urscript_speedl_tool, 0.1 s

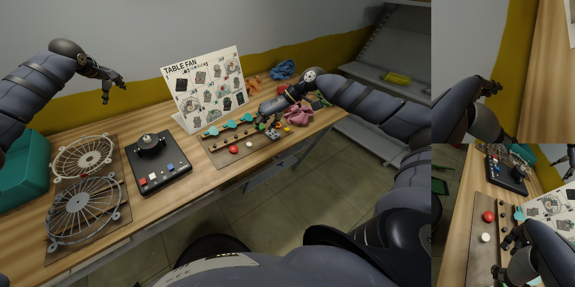R 201 418 429, -1 100 0, -100 -1 -5, 19, tips 15 23 124, 16 71 125, 6 44 74, -10 40 66, -21 39 60. L -428 335 549, -33 94 7, -22 0 -98, 96, tips 15 12 123, 21 -106 124, 4 -106 125, -13 -107 122, -28 -104 102. Camera 511, 0 77 64, 100 0 0

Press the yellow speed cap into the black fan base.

speedl(in_tool([-0.066, -0.256, -0.007, 0.01, -0.02, -0.62]), a=5) # right
rq_move(205) # right
set_thumb([0.000, 0.000, 0.000]) # right
set_index([0.000, 0.000, 0.000]) # right
set_middle([0.000, 0.000, 0.000]) # right
set_ring([0.000, 0.000, 0.000]) # right
set_little([0.000, 0.000, 0.000]) # right
speedl(in_tool([0.000, 0.000, 0.000, 0.00, 0.00, 0.00]), a=5) # left
rq_move(0) # left
set_thumb([0.000, 0.000, 0.000]) # left
set_index([0.000, 0.000, 0.000]) # left
set_middle([0.000, 0.000, 0.000]) # left
set_ring([0.000, 0.000, 0.000]) # left
set_little([0.000, 0.000, 0.000]) # left
